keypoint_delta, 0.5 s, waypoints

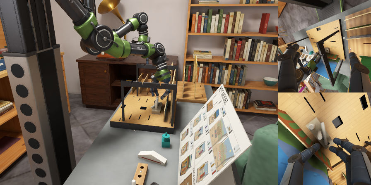R 109 437 1036, -13 99 5, -73 -13 67, 28, tips 0 -20 146, 12 31 147, -12 19 147. L 16 280 1249, -12 83 -55, 51 53 68, 126, tips 0 75 146, 12 -74 147, -12 -75 147. Base. Camera 529, 0 38 93, 100 0 0

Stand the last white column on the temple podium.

R500496501496499503504500496t500500500i500489500m500501500 L500500500t500500500i500500500m500500500 B500500500
